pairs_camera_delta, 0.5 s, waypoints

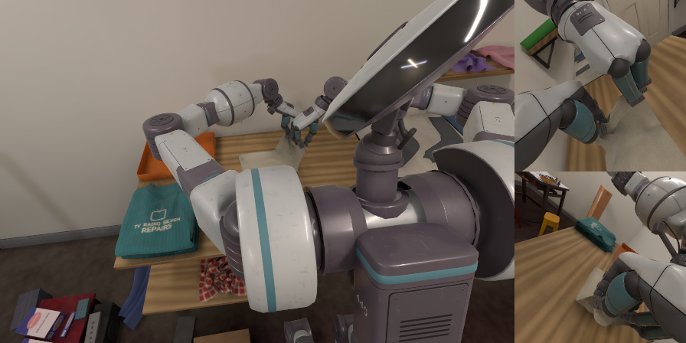R 189 -117 1105, 2 71 70, -98 16 -14, 0, tips 21 44 153, 29 63 154, 8 63 156. L 154 -168 1192, 3 71 70, -98 17 -12, 0, tips 22 -49 153, 30 -66 155, 7 -61 153. Base. Camera 1660, -6 -71 -71

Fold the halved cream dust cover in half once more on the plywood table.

R: position x=-3 y=+0 z=+0 rotation rx=+0.5 ry=+0.2 rz=-0.2 thumb thumb_x=+5 thumb_y=+39 thumb_z=-18 index index_x=+0 index_y=-24 index_z=-12 middle middle_x=-1 middle_y=-15 middle_z=-8 | L: position x=-3 y=+3 z=+2 rotation rx=+0.3 ry=+0.5 rz=-0.5 thumb thumb_x=+4 thumb_y=-36 thumb_z=-18 index index_x=-2 index_y=+27 index_z=-13 middle middle_x=+0 middle_y=+10 middle_z=-6 | base forward=+0 left=+0 turn_left=+0.0
